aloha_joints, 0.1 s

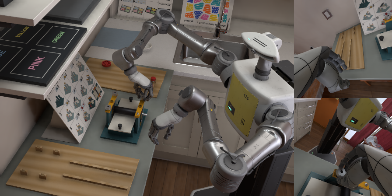R joints 93 77 -84 110 142 -85 -92, 495 -275 144, 0 -1 -100, -76 65 0, 18, tips 16 33 134, 25 68 135, 6 66 134, -11 43 66. L joints 83 50 -63 140 62 -101 101, 527 58 183, 0 -1 -100, -100 3 0, 30, tips 15 -28 134, 25 -74 135, 7 -73 135, -11 -74 131. Torso joints 727. Base. Camera 1001 1096 1235, -29 -75 -60, -95 32 6
[1.441, 0.869, -1.104, 2.440, 1.077, -1.768, 1.763, 0.28, 0.015, -0.028, 0.134, 0.025, -0.074, 0.135, 0.007, -0.073, 0.135, -0.011, -0.074, 0.131, 1.622, 1.344, -1.461, 1.918, 2.478, -1.485, -1.614, 0.17, 0.016, 0.033, 0.134, 0.025, 0.068, 0.135, 0.006, 0.066, 0.134, -0.011, 0.043, 0.066, 0.727, 0.000, 0.000, 0.000]

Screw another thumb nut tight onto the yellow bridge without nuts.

[1.442, 0.869, -1.104, 2.441, 1.078, -1.770, 1.763, 0.28, 0.015, -0.028, 0.134, 0.025, -0.074, 0.135, 0.007, -0.073, 0.135, -0.011, -0.074, 0.131, 1.625, 1.495, -1.495, 2.041, 2.449, -1.171, -1.219, 0.03, 0.017, 0.054, 0.127, 0.024, 0.058, 0.132, 0.006, 0.059, 0.131, -0.011, 0.044, 0.063, 0.727, 0.000, 0.000, 0.000]
